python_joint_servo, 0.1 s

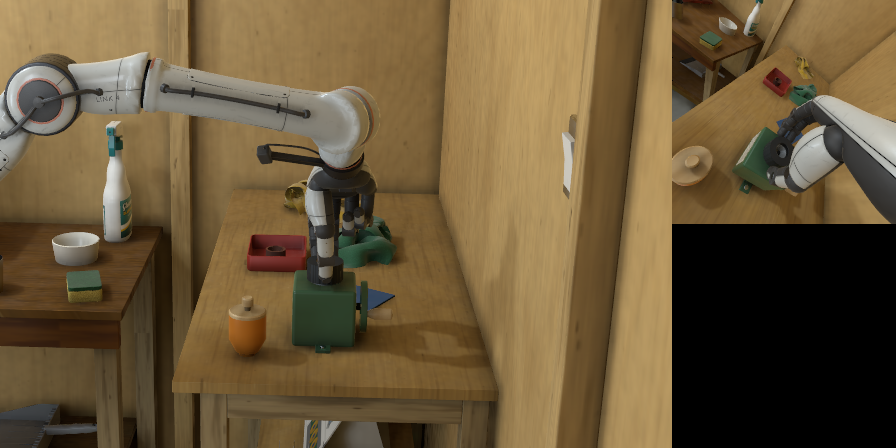R joints 10 37 62 7 99 -127, 713 24 129, 2 -1 -100, 16 99 0, 62, tips 22 24 177, 34 108 178, 9 108 178, -14 58 94, -30 55 85. Torso joints 369. Camera 398 -1623 726, 19 93 -30, 98 -19 3
arm.servo_j([0.167, 0.647, 1.082, 0.122, 1.721, -2.209])
arm.gripper.move(0.062)
arm.move_thumb(0.022, 0.024, 0.177)
arm.move_index(0.034, 0.108, 0.178)
arm.move_middle(0.009, 0.108, 0.178)
arm.move_ring(-0.014, 0.058, 0.094)
arm.move_little(-0.030, 0.055, 0.085)
torso.move(0.369)

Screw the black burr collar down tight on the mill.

arm.servo_j([0.151, 0.813, 0.812, -0.078, 2.071, -2.516])
arm.gripper.move(0.054)
arm.move_thumb(0.021, 0.029, 0.177)
arm.move_index(0.033, 0.105, 0.178)
arm.move_middle(0.009, 0.103, 0.178)
